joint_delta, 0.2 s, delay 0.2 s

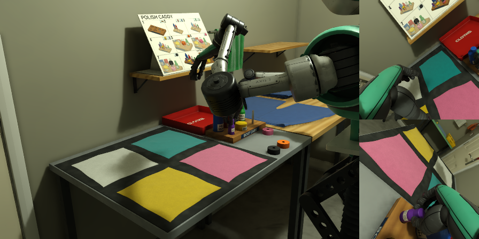R joints 61 36 -59 67 94 -66 -75, 578 -155 893, 17 0 -98, 2 100 0, 15, tips 16 32 124, 21 61 125, 4 62 125, -13 56 122, -28 59 110. L joints 73 30 -50 107 44 -103 53, 522 85 1136, 0 0 -100, -100 0 0, 96, tips 15 12 123, 21 -106 124, 4 -106 125, -13 -107 122, -28 -104 102. Torso joints 311. Base. Camera -217 1057 1365, 65 -70 -30, -74 -67 -3

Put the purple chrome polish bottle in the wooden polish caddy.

R498498500495499502495486t501515496i499492497m500493497r500501500l500500500 B500500500
